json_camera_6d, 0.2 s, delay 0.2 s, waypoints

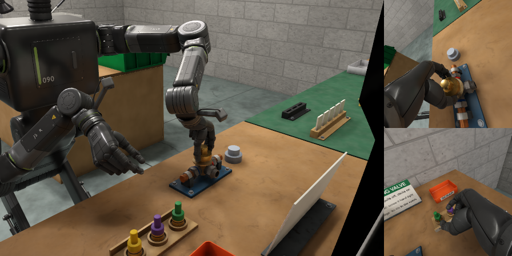R -125 87 791, 75 59 31, 6 41 -91, 19, tips 15 23 124, 15 70 125, 6 44 75, -10 40 66, -22 39 59. L 32 74 998, -2 91 40, -46 35 -81, 46, tips 16 -15 125, 24 -77 125, 7 -76 125, -10 -43 55, -22 -42 50. Base. Camera 563, 2 -91 -40
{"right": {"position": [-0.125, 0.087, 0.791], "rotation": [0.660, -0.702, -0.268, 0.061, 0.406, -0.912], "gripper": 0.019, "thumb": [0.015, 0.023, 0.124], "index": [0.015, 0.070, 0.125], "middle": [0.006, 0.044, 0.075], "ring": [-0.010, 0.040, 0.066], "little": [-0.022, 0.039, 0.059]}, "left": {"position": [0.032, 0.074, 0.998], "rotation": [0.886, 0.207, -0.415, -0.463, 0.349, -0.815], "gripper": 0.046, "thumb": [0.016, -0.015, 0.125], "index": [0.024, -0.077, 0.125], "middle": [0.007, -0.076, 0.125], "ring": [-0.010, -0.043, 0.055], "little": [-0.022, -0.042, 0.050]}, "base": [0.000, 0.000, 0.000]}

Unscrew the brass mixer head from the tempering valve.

{"right": {"position": [-0.125, 0.087, 0.791], "rotation": [0.655, -0.708, -0.264, 0.067, 0.403, -0.913], "gripper": 0.018, "thumb": [0.015, 0.023, 0.124], "index": [0.015, 0.070, 0.125], "middle": [0.006, 0.043, 0.074], "ring": [-0.010, 0.040, 0.067], "little": [-0.021, 0.039, 0.059]}, "left": {"position": [0.033, 0.071, 0.997], "rotation": [0.872, 0.218, -0.438, -0.489, 0.343, -0.802], "gripper": 0.048, "thumb": [0.016, -0.014, 0.125], "index": [0.024, -0.078, 0.125], "middle": [0.007, -0.078, 0.125], "ring": [-0.010, -0.043, 0.055], "little": [-0.022, -0.041, 0.051]}, "base": [0.000, -0.001, 0.000]}
